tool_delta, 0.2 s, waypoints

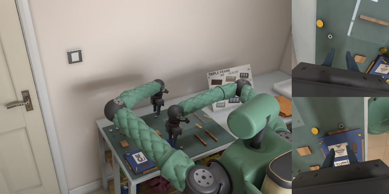R 177 1099 1255, -1 100 0, 46 0 -89, 36. L 90 1085 1536, -1 100 0, 46 0 -89, 36. Base. Camera 1188, 1 53 85, 100 -1 0

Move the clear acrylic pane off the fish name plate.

R554479502500501500500 L500501500500500500500 B500500500
